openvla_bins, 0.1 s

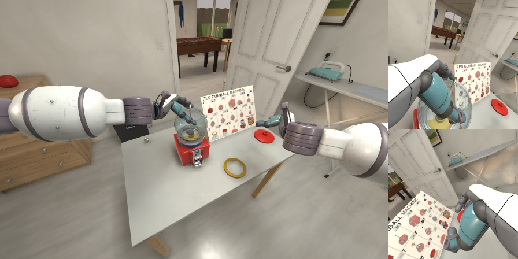R 334 -43 617, -35 -6 94, 91 -28 32, 28, tips 24 25 133, 24 92 135, 9 55 93. L -17 -77 599, 74 35 57, 17 73 -66, 98, tips 21 1 154, 30 -111 156, 6 -124 155. Base. Head 0 41. Camera 1379, 0 -75 -66

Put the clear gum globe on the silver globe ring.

128 128 128 128 128 128 61 128 128 128 128 128 128 128 128 128 128 128 129 128 128 128 177 128 127 128 128 128 128 128 128 128 128 128 128 128 128
